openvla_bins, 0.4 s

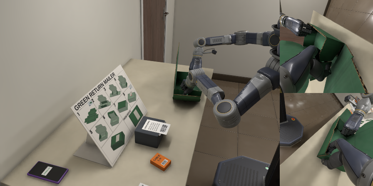R 375 -94 1521, -1 78 62, -22 60 -76, 12, tips 16 30 124, 23 57 124, 6 58 123, -10 43 52, -22 41 51. L 259 20 1366, -43 71 56, -42 39 -82, 0, tips 18 -31 110, 20 -47 106, 6 -46 64, -10 -43 55, -23 -41 50. Base. Camera 742, -2 -86 -51

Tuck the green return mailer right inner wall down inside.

124 118 123 132 125 132 0 128 128 128 128 127 128 128 128 128 128 128 128 128 128 128 124 123 125 128 124 128 0 128 128 128 128 128 128 128 128 128 128 128 128 128 128 128 128 128 128
